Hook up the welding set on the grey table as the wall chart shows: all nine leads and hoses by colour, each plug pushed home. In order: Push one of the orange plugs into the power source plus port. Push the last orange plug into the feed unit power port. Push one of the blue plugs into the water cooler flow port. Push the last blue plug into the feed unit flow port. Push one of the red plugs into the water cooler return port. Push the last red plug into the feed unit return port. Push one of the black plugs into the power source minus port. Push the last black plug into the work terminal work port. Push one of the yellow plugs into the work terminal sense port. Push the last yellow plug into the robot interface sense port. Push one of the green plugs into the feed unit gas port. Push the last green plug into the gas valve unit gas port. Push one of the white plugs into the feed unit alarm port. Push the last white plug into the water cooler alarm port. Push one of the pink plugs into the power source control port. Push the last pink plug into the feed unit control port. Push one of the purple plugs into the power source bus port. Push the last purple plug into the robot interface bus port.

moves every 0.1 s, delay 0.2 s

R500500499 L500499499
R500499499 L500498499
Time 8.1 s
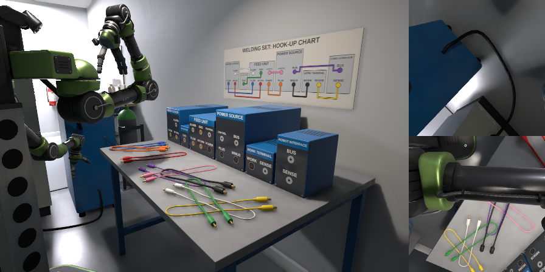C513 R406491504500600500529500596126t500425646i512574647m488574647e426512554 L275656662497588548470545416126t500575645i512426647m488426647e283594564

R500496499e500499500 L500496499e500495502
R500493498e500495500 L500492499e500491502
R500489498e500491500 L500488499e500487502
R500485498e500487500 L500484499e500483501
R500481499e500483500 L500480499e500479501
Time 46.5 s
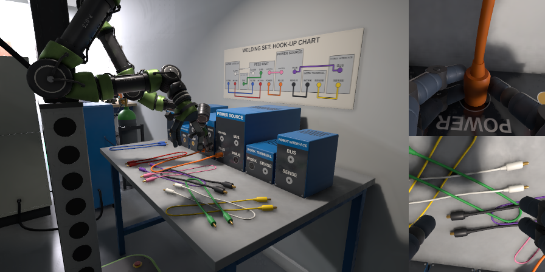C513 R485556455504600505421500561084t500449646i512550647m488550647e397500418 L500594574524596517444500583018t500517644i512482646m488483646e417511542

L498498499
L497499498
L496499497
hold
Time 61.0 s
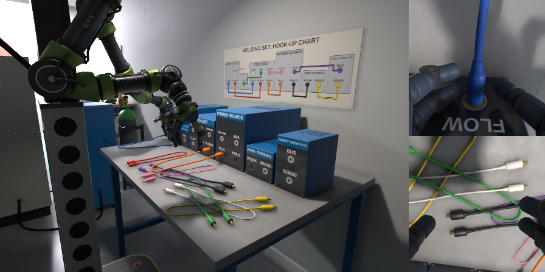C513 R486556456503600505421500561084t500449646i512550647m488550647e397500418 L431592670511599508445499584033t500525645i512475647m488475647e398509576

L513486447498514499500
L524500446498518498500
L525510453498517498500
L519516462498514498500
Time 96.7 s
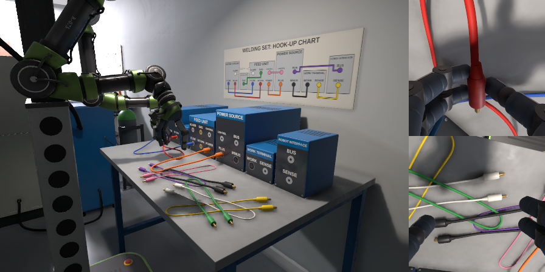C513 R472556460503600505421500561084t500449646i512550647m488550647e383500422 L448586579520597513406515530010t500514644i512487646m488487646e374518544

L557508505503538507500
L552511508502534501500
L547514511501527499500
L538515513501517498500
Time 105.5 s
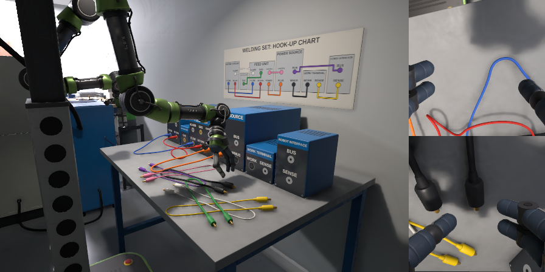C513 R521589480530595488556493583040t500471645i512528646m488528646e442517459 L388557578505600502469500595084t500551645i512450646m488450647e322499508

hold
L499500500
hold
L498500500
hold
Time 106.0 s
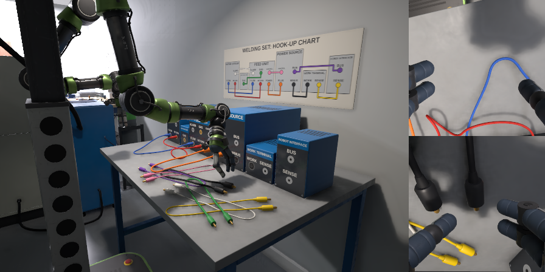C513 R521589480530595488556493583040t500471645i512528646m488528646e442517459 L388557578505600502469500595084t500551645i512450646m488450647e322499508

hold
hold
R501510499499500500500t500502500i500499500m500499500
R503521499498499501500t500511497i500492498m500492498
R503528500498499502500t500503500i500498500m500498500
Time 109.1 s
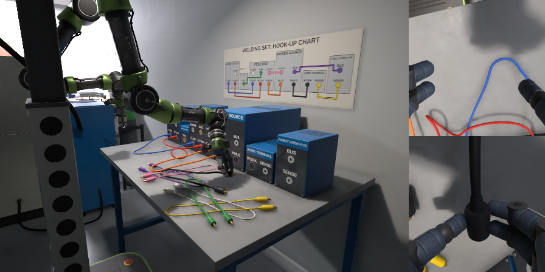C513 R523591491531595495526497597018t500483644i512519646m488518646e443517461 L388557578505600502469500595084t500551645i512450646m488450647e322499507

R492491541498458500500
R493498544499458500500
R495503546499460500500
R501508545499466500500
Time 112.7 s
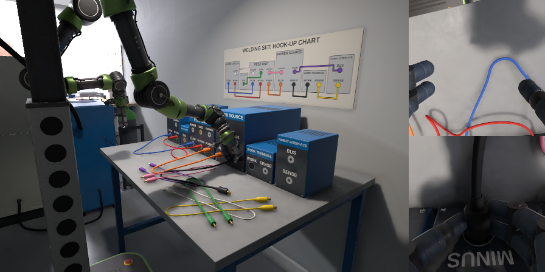C513 R533594529524595519439500579018t500483644i512519646m488518646e451513473 L388557578505600501469500595084t500551645i512450646m488450647e322499508

Rt500518492i500484494m500485494
Rt500506498i500494499m500495499
Rt500499500i500501500m500501500
Rt500498500i500502500m500502500
Rt500497500i500503500m500503500
Rt500497500i500504500m500504500
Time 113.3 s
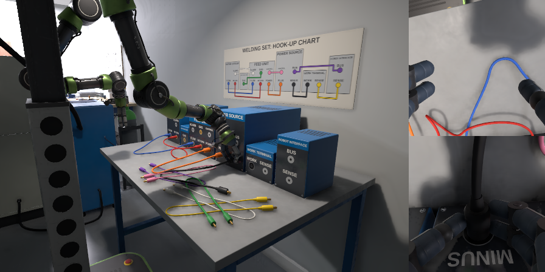C513 R532593529524595519439500579022t500481644i512521647m488520647e451513473 L388557578505600502469500595084t500551645i512450646m488450647e322499507

R499500499t500492501i500507500m500508500
Rt500492501
hold
hold
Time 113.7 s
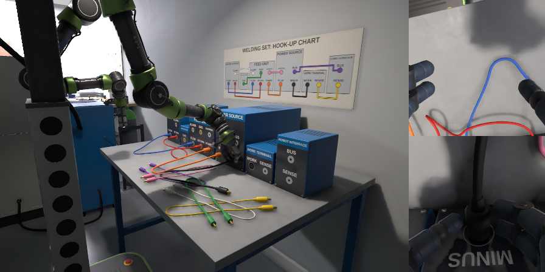C513 R532594528524595518439500579035t500474645i512527647m488526647e451513473 L388557578505600502469500595084t500551645i512450646m488450647e322499507

hold
Rt500499500
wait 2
R498497498
R490488491
R482477482500501500500
R476472467500508501500
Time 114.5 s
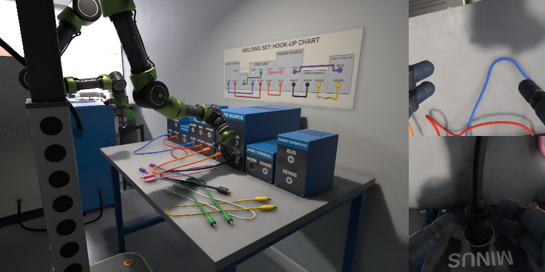C513 R532593528524595518439500579040t500471645i512528647m488528647e450514472 L388557578505600502469500595084t500551645i512450646m488450647e322499507

R475474453500518502500
R479484443500528502500
R484493439500535503500
R489499439500539503500
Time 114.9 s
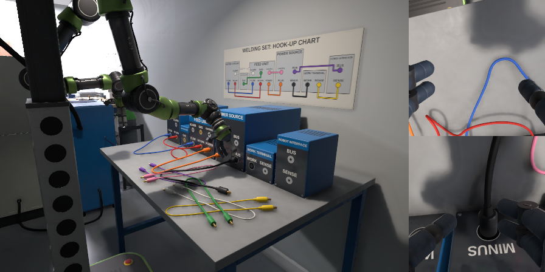C513 R524585516525596515450499586040t500471645i512528647m488528647e440517462 L387557578505600502469500595084t500551645i512450646m488450647e322499507

R491502440500541504500
R492504440501542504500
R492506440501541504500
R491508442501538503500
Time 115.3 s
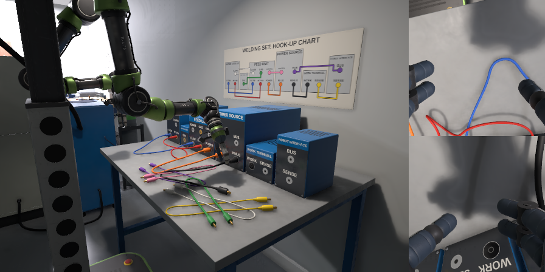C513 R521584495526596504493497600040t500471645i512528647m488528647e437518457 L388557578505600502469500595084t500551645i512450646m488450647e322499507

R491510447501532502500
R491512456501524502500
R492513467500517501500
R495509480
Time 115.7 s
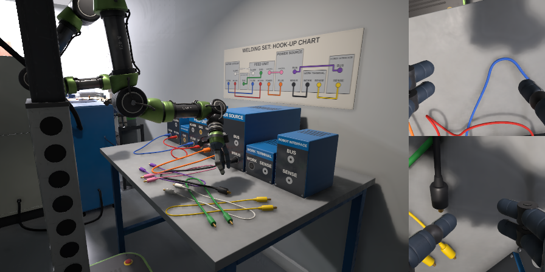C513 R518587475523597496536495593040t500471645i512528647m488528647e436518455 L388557578505600502469500595084t500551645i512450646m488450647e322499507

hold
hold
hold
R499509498500501500500t500504500i500496499m500496500
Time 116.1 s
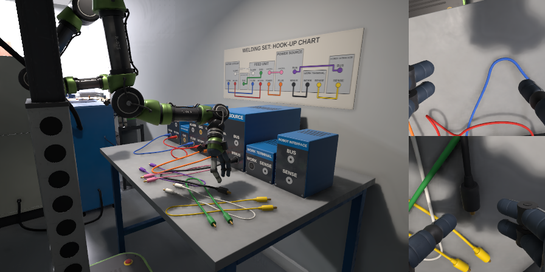C513 R516590468522597493546496589040t500471645i512528647m488528647e435518454 L388557578505600502469500595084t500551645i512450646m488450647e322499507

R498519497499502499500t500506499i500494499m500495499
R498526497t500502500i500497500m500497500
R498527498499502499500t500506499i500494499m500495499
R499524498t500500501i500500501m500500501
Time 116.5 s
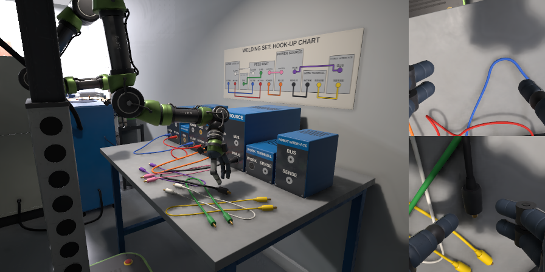C513 R516594468522597492547496588033t500475645i512525646m488525646e436518454 L388557578505600502469500595084t500551645i512450646m488450647e322499507

R499519499i500501500
R499512499
R499505500
Rt500499500
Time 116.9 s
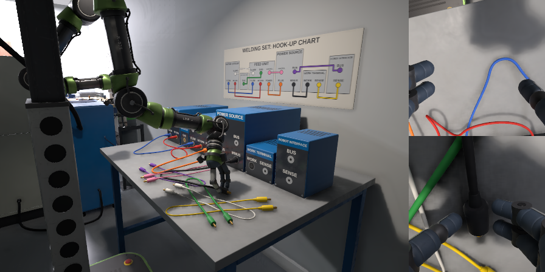C513 R516602467522597491549497587031t500476646i512524647m488524647e438518455 L388557578505600502469500595084t500551645i512450646m488450647e322499507

hold
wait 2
Rt500505500i500496500m500495500
Rt500512500i500488500m500488500
hold
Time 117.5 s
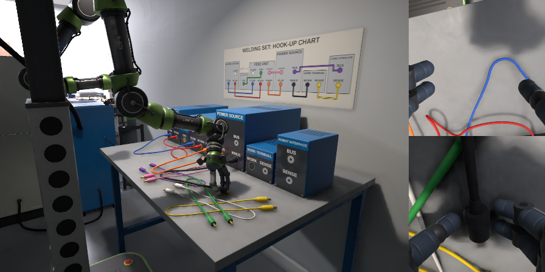C513 R516603467522597492549497587031t500476646i512524646m488524647e438518455 L388557578505600502469500595084t500551645i512450646m488450647e322499507

Rt500507498i500495499m500494498
Rt500516492i500490495m500487494
Rt500525486i500483491m500480490
Ri500482492
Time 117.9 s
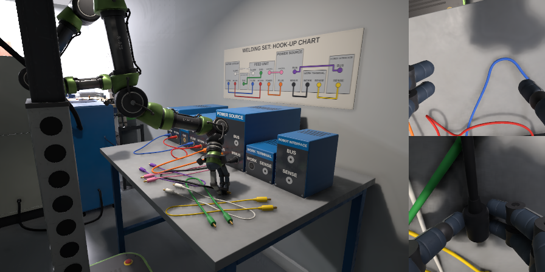C513 R516603467522597492549497587020t500481646i512518647m488518647e438518455 L388557578505600502469500595084t500551645i512450646m488450647e322499507

Rt500524488i500481492m500479491
Rm500478491
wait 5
R500499501
hold
hold
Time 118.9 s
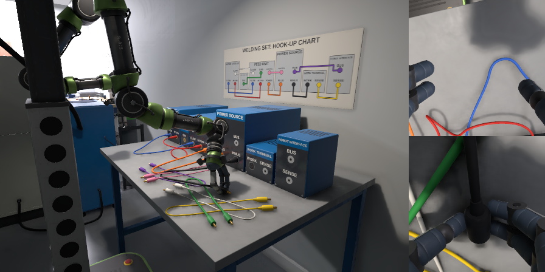C513 R516603467522597491549497587018t500483644i512518646m488518647e438518455 L388557578505600502469500595084t500551645i512450646m488450647e322499507

hold
R503488506500496500500
R508476512500491500500
R513468519499481499500
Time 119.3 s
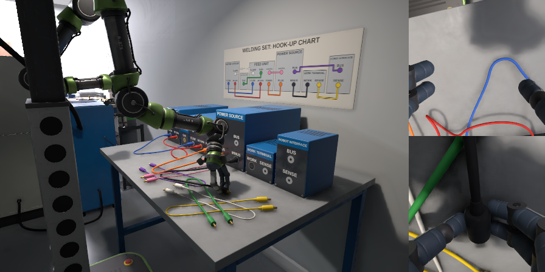C513 R516602468522597492548497588018t500483644i512518646m488518647e438518455 L388557578505600502469500595084t500551645i512450646m488450647e322499507

R515466523499472499500
R516470527498465498500
R517475530498462498500
R518484533498460497500
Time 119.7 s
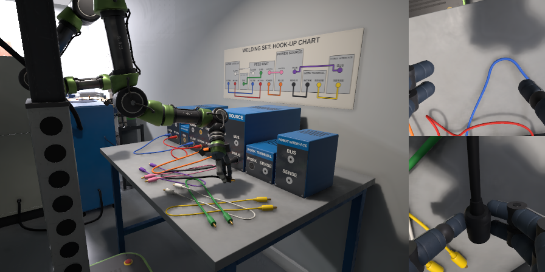C513 R521591476525597498520497598018t500483644i512518646m488518647e436518455 L388557578505600502469500595084t500551645i512450646m488450647e322499507

R519491535499460497500
R520499536500460497500
R522504537500462497500
R524509534500468498500
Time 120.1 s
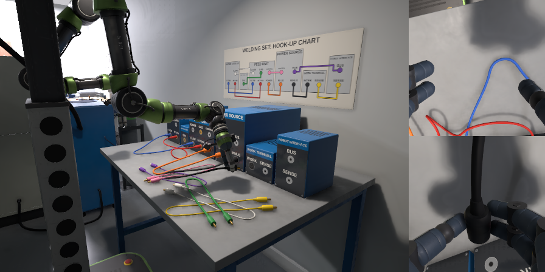C513 R528587488526596508472499596018t500483644i512518646m488518647e436518456 L388557578505600502469500595084t500551645i512450646m488450647e322499507

R526512531500476498500
R525514525501486499500
R521513519
R513509511
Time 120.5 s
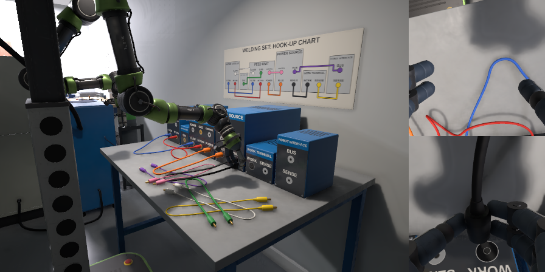C513 R537591499524596516444500583018t500483644i512518646m488518647e443517460 L388557578505600502469500595084t500551645i512450646m488450647e322499507

hold
hold
Rt500522489i500480492m500478490
hold
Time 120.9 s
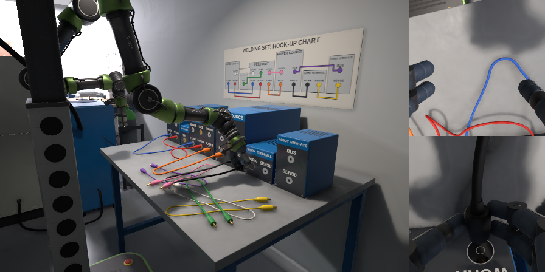C513 R540594502524596517442500582018t500483644i512518646m488518647e447516463 L388557578505600502469500595084t500551645i512450646m488450647e322499507

hold
R504499501499499500500
R507499503498497501500
R510498505498497502500
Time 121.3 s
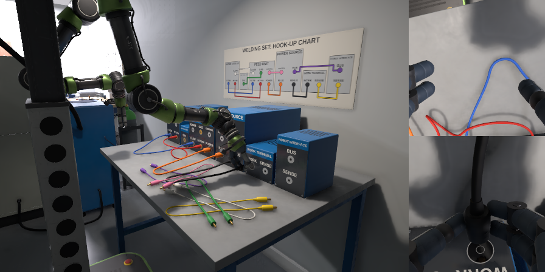C513 R540594502524596517442500582018t500483644i512518646m488518646e447516463 L388557578505600502469500595084t500551645i512450646m488450647e322499507

R510498506
R511498506499498501500
R510498506
R510498506
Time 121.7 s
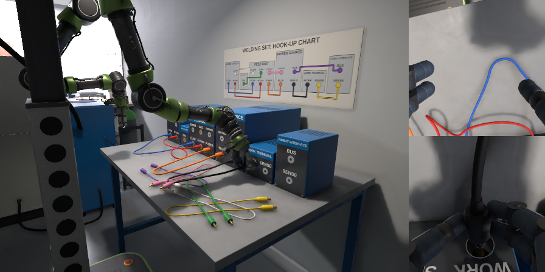C513 R544594504522596516440500580018t500483644i512518646m488518646e452515465 L388557578505600502469500595084t500551645i512450646m488450647e322499507

R510498507500500500500
R511498507
R512497508
R510496507
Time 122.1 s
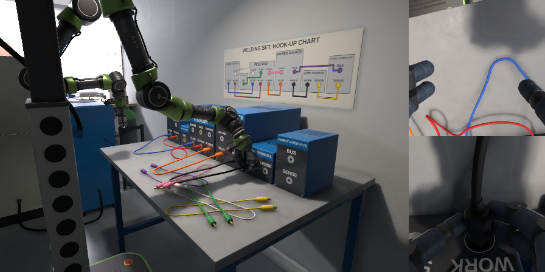C513 R546594506521597515440500580018t500483644i512518646m488518646e455513468 L387557578505600502469500595084t500551645i512450646m488450647e322499507

R510495507
R510496506t500523489i500481493m500479492
R510497506
hold
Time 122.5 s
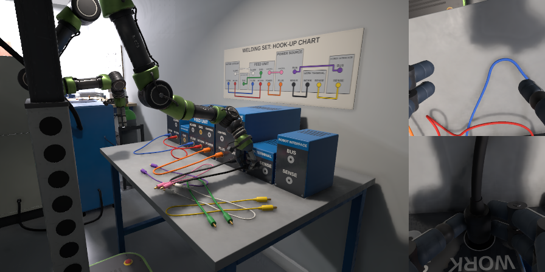C513 R547594507520597515440500580018t500483644i512518646m488518646e457513469 L387557578505600502469500595084t500551645i512450646m488450647e322499507

hold
R504496502
R499496499
R497497498
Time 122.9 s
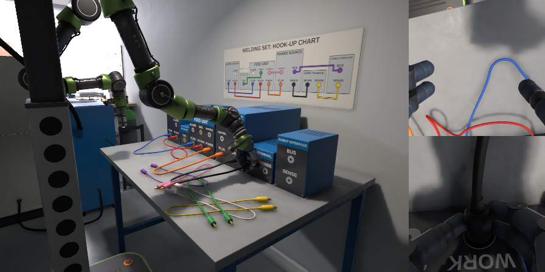C513 R548594507520597515440500580018t500483644i512519646m488519646e457513469 L387557578505600502469500595084t500551645i512450646m488450647e322499507

R496497497
hold
hold
hold
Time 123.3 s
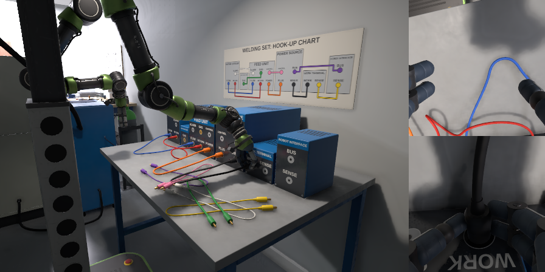C513 R547594507521596516440500580018t500483644i512519646m488519646e455513468 L388557578505600501469500595084t500551645i512450646m488450647e322499507

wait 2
R499498499500500500500
hold
R498498499
hold
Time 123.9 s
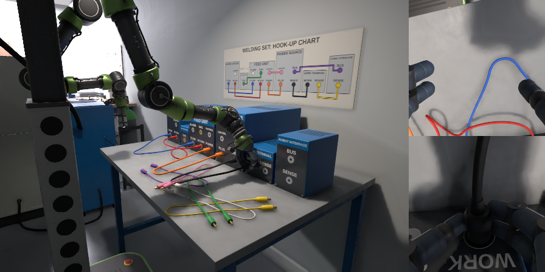C513 R547594507522596516440500580018t500483644i512519646m488519646e455513468 L388557578505600502469500595084t500551645i512450646m488450647e322499507

R499499499
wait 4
R499499500
hold
hold
R499499499t500519492i500484494m500483494
R498498498t500507497i500494498m500493498
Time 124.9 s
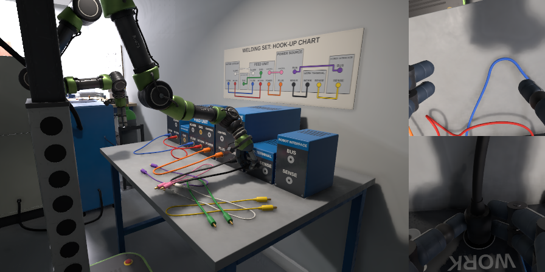C513 R547594507522596516440500580018t500483644i512518646m488519646e456513468 L388557578505600502469500595084t500551645i512450646m488450647e322499507

R497497497t500499500i500501500m500501500
Rt500498500i500502500m500502500
Rt500497500i500503500m500503500
Rt500496500i500503500m500503500
R498499499t500497500m500503500
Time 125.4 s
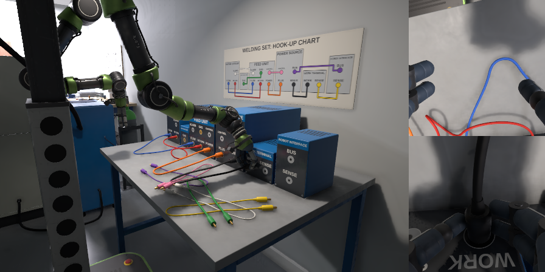C513 R547594507521596516440500580023t500481644i512522647m488521647e455514468 L388557578505600501469500595084t500551645i512450646m488450647e322499507

Ri500502500
Rt500498501
Rt500497501
Rt500497501
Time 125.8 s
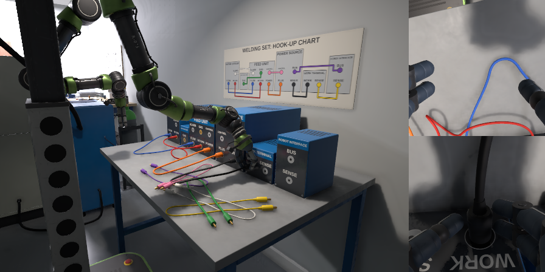C513 R547594506521596516440500580029t500478644i512524647m488524647e455514467 L388557578505600502469500595084t500551645i512450646m488450647e322499507

hold
R499497499
R492488492
R484477482500501500500
R483472464500505501500
